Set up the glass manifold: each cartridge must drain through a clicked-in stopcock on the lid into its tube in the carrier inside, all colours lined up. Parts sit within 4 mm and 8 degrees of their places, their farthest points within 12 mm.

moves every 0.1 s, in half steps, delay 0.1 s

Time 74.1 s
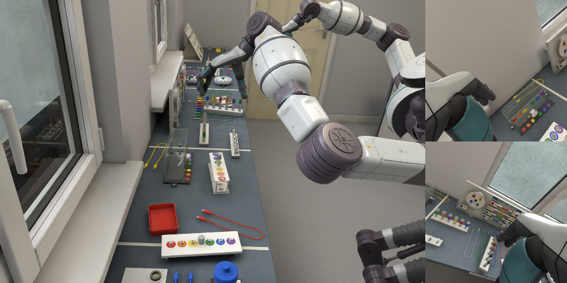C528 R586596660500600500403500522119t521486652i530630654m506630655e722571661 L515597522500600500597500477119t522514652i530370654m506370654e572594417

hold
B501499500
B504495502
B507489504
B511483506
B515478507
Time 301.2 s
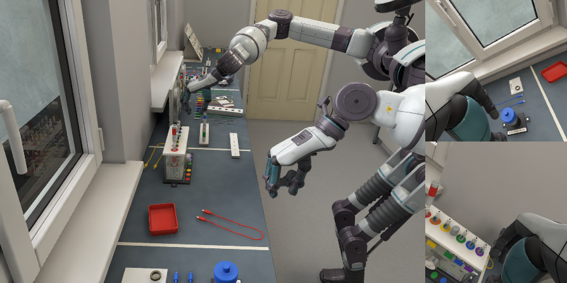C528 R489638575490599505401490498031t521532653i533583654m509584654e585562669 L548616410500600500596500527015t522466653i523417655m509446593e683569380

R529564585500506498500e538530557
R527560583500506500500e540528554
R525556575500506500500e538528549
R521550567502506500500e534524541
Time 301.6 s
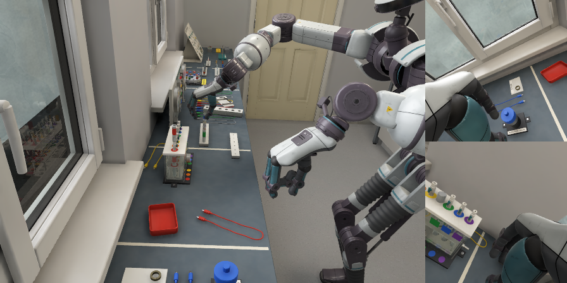C528 R496653595490599505401490503031t521532653i533583654m509584654e594568682 L548616410500600500596500527015t522466653i523417655m509446593e683569380

R518542553502506500500e525520529
R514536539e521516523
R507530522500502500500
R502524508500502500500
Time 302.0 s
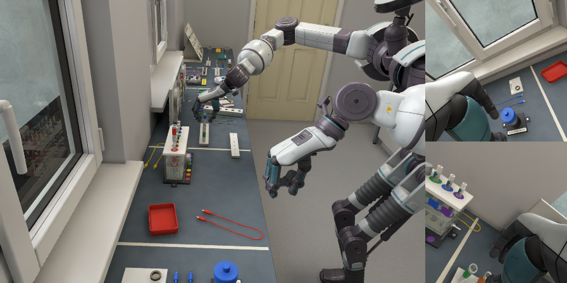C528 R500662607490599506401490507031t521532653i533583654m509584654e600572688 L548616410500600500596500527015t522466653i523417655m509446593e683569380

R500512502
hold
R500500500
hold
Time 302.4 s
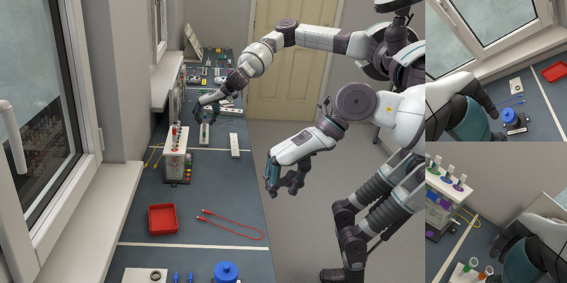C528 R500665608490599506401490508031t521532653i533583654m509584654e600574689 L548616410500600500596500527015t522466653i523417655m509446593e683569380

R500502500
R498510500
R498520500
R498528500
R498530500
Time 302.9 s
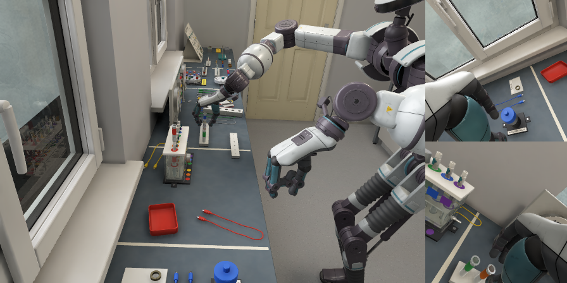C528 R500668608490599506401490508031t521532653i533583654m509584654e600575688 L548616410500600500596500527015t522466653i523417655m509446593e683569380

R500528500e496510494
R502524500
R500514500
hold
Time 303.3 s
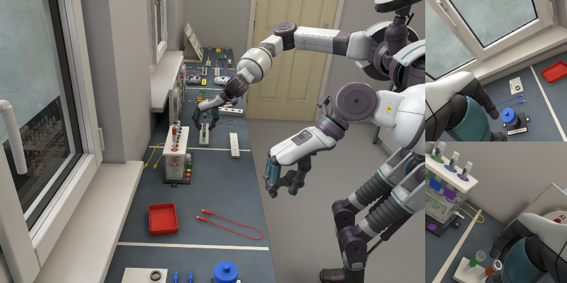C528 R500673608490599506401490508031t521532653i533583654m509584654e599578687 L548616410500600500596500527015t522466653i523417655m509446593e683569380

hold
R500498500t500502500i500499500m500499500
Rt500505500i500496500m500496500
hold
Rt500504500i500496500m500496500
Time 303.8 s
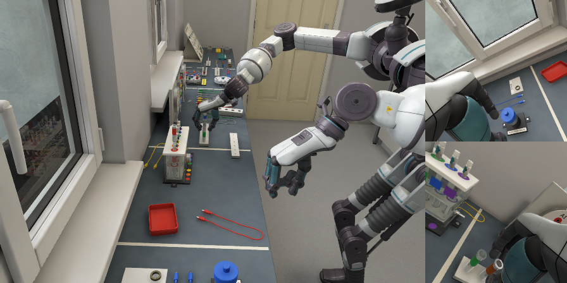C528 R500673608490599506401490508025t521535653i533581654m509581654e599579687 L548616410500600500596500527015t522466653i523417655m509446593e683569380

Rt500504500i500496500m500496500
Ri500496500m500496500
Rt500504500i500496500m500496500
Rt500504500i500496500m500496500
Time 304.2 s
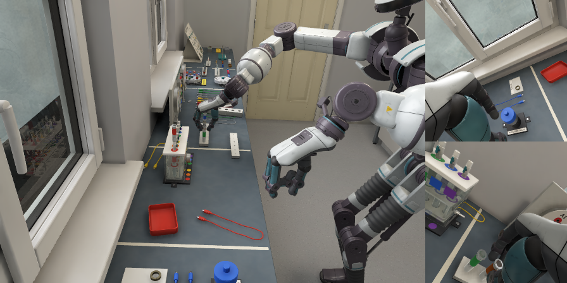C528 R500673608490599506401490508016t521540653i533576654m509576654e599579687 L548616410500600500596500527015t522466653i523417655m509446593e683569380

Rt500504500i500496500m500496500
Rt500504500i500496500m500496500
Rt500504500i500496500m500496500
Rt500499500i500495500m499500500
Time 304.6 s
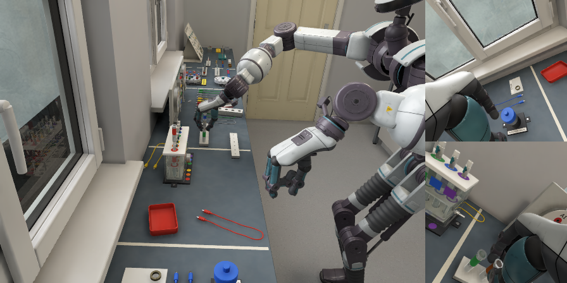C528 R500673608490599506401490508008t521544653i534572655m509572654e599579687 L548616410500600500596500527015t522466653i523417655m509446593e683569380

Rt500503499i500499499m499499499
Rt501509497i499498498m500497498
Rt501511497
Rt501508498i499497499m500497499
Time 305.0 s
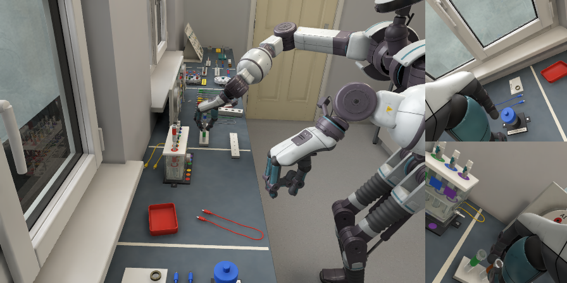C528 R500673608490599506401490508005t521545653i534570654m509571654e599579687 L548616410500600500596500527015t522466653i523417655m509446593e683569380

hold
Rt501507498i499496499m499496499
Rt501508498i499495499
R500498500m500495498
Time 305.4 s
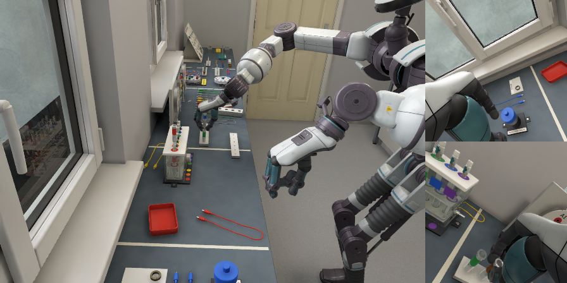C528 R500673608490599506401490508005t521546653i533571654m509571654e599579687 L548616410500600500596500527015t522466653i523417655m509446593e683569380

R500484500t501509497
R500464500
R498438496e502464504
R498420490e500452500
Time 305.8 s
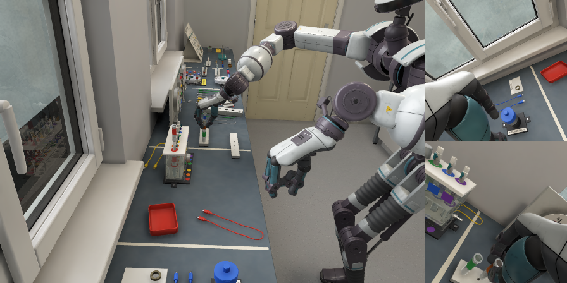C528 R500668608490599506401490508004t521546653i533570655m509571654e600577688 L548616410500600500596500527015t522466653i523417655m509446593e683569380

R493406476t501510497i499495498m499495498e496450494
R486406463e487452484
R480420439t501511497e466460459
R471434421i499495498m500495498e456468446
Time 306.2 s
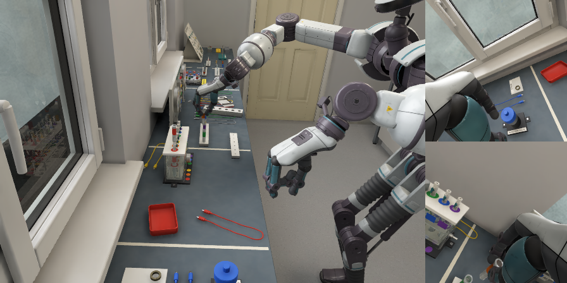C528 R498649603490599506401489508004t521546653i533570654m508570654e599567687 L548616410500600500596500527015t522466653i523417655m509446593e683569380

R466444411e447472430
R466454407e449478428
R466454405e451478424
R468456405e453480422
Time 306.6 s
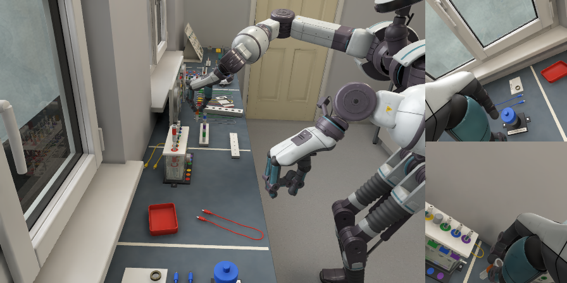C528 R491638584491599506401490508004t521546653i533570654m509570654e589561674 L548616410500600500596500527015t522466653i523417655m509446593e683569380

R468456407i499494498e457478420
R466458405e459484416
R466460403t502511496e460488412
R466468403e464492411
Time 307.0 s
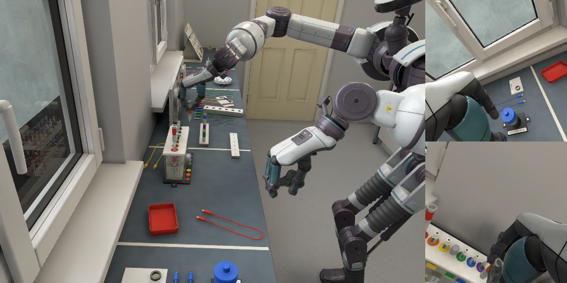C528 R484629564491599506401490508004t521546653i534570654m509570654e579557657 L548616410500600500596500527015t522466653i523417655m509446593e683569380

R466472403e466492405
R466474403e470492403
R468484411e474502409
R473492421e481506421
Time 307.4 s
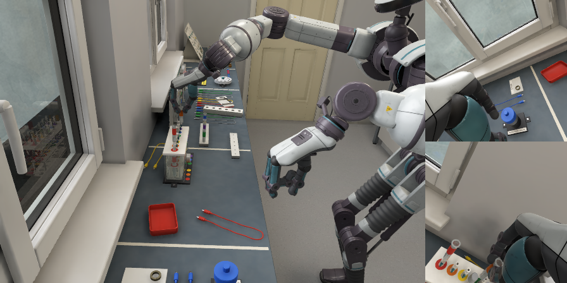C528 R477624543491599506401491508003t521546652i534570654m509570654e572555637 L548616410500600500596500527015t522466653i523417655m509446593e683569380

R480506441e485510437
R486518461
R491524482
R498522496500500502500
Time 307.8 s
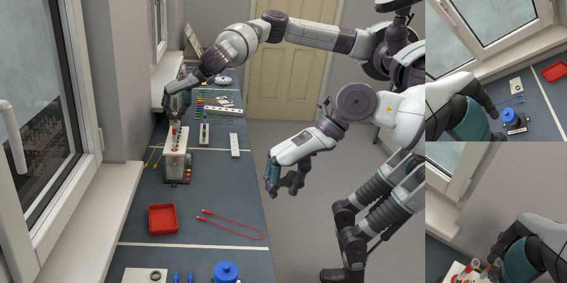C528 R473625532491599506401490508003t521546652i534570654m509570654e569557623 L548616410500600500596500527015t522466653i523417655m509446593e683569380

R500514502
hold
hold
hold
R502506502498502500500
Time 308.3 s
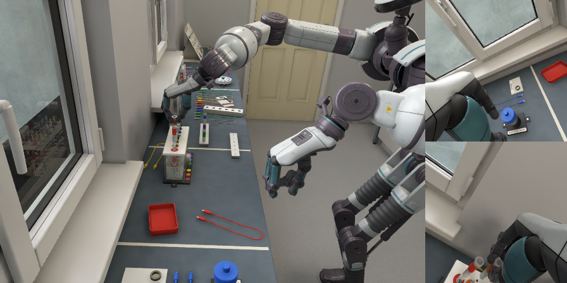C528 R472628532490599506401490508003t521546652i534570654m509570654e568559622 L548616410500600500596500527015t522466653i523417655m509446593e683569380

R504514502498502502500
R502518502498500502500
R500518502
R500520500
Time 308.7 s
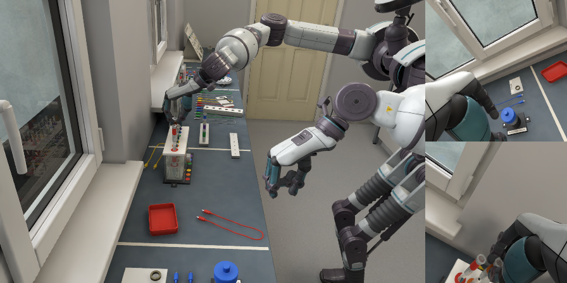C528 R473630532489599505401489509003t521546652i534570654m509570654e568560623 L548616410500600500596500527015t522466653i523417655m509446593e683569380

R500522498
R500522498e498506494
R500528500
R500524502
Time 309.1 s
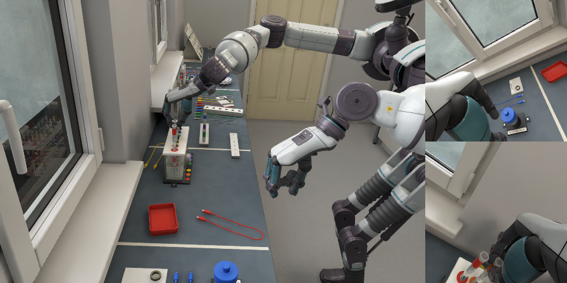C528 R473633532489599505401488508002t521547652i534570654m509570654e568562623 L548616410500600500596500527015t522466653i523417655m509446593e683569380

R498520502
hold
Rt502509498i498493498m500494498
hold
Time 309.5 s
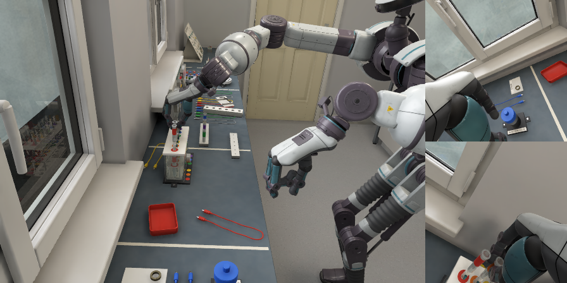C528 R473634532489599505401488508002t521548652i534570654m509570654e568562623 L549616410500600500596500527015t522466653i523417655m509446593e683569380

R498510500
R498504502t501507498i499495498m500496498
R498504502t500503499i500498499m500499499
Rt500500499i500501500m500501500
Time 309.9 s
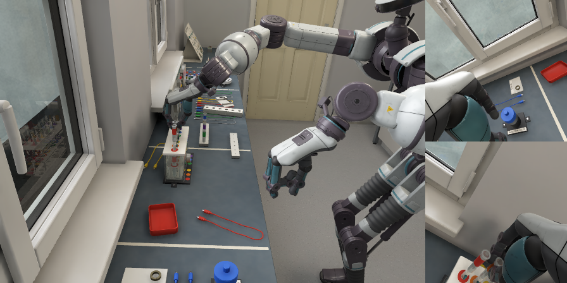C528 R473634532489599505401488508002t521547652i534570654m509569654e568562623 L548616410500600500596500527015t522466653i523417655m509446593e683569380

hold
Rt500499500i500501500m500501500
Rt500499500i500501500m500501500
Rt500497500i500503500m500504500
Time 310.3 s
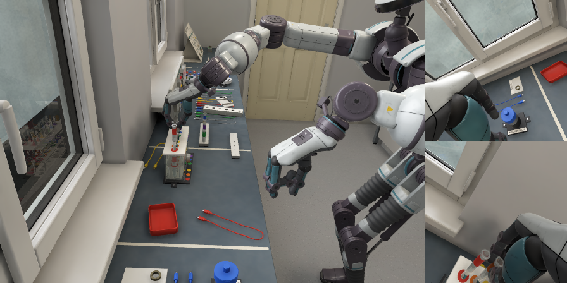C528 R473634532489599505401489508005t521546652i534572655m509571654e568562623 L548616410500600500596500527015t522466653i523417655m509446593e683569380

Rt500492501i500508500m500509501
Rt500489501i500511500m500512501
Rt500492501i499507500m500507501
Ri499502500
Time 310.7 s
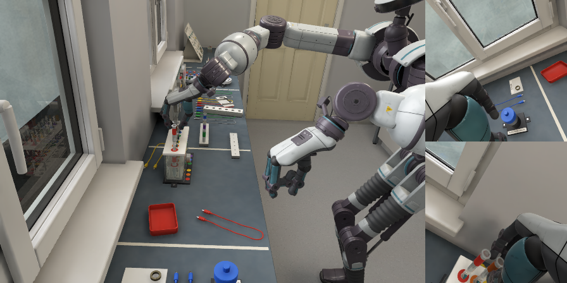C528 R473635532489599505401489508020t521539653i534579654m509579654e568563623 L548616410500600500596500527015t522466653i523417655m509446593e683569380

hold
R500496500i500499500
R498484500
R496466500t500499500i500501500m500501500
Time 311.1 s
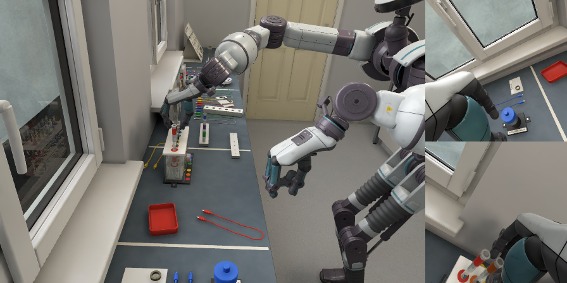C528 R473634532489599505401489508027t521534653i533581654m509582655e568562623 L548616410500600500596500527015t522466653i523417655m509446593e683569380

R498444500t500498500i500502500e504470502
R502430508e506458508
R512426538e514454539
R521438575e521460575
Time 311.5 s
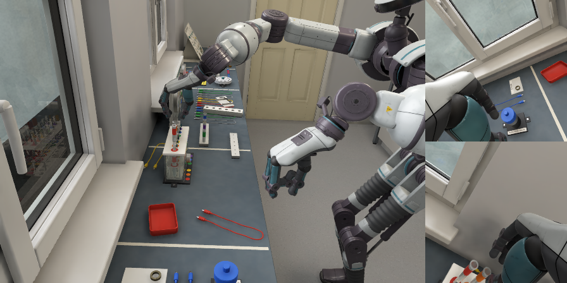C528 R472623533489599505401489508030t521533653i533583654m509583655e569557624 L548616410500600500596500527015t522466653i523417655m509446593e683569380

R528476607500500498500e528480603
R533516625e533502615
R535548627e537514615
R533562623e540524610
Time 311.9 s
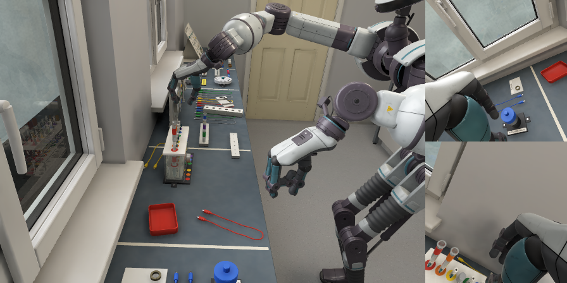C528 R478617552489599505401489508030t521532653i533583654m509583655e575552643 L548616410500600500596500527015t522466653i523417655m509446593e683569380

R533566617e542532602
R533564615e546532596
R535570615502500498500e550534592
R533570615e554534588
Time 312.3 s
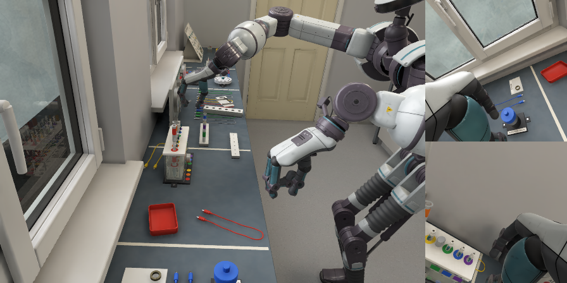C528 R486632580489599505401489508030t521532653i533583654m509583655e584558666 L548616410500600500596500527015t522466653i523417655m509446593e683569380

R533574615e555534582
R533572613e557532576
R530568607e559530572
R530566601e559530566
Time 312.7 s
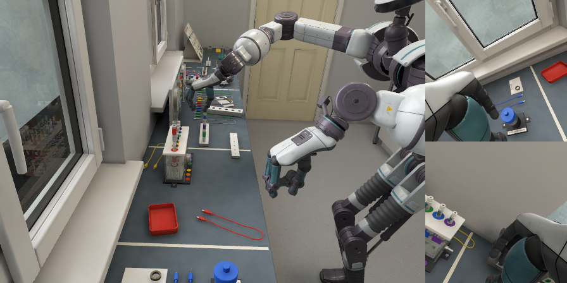C528 R493647604489599506401489508030t521532653i533583654m509583655e596565683 L548616410500600500596500527015t522466653i523417655m509446593e683569380

R526558591e552526554
R521548577e544520540
R518544559
R512536546
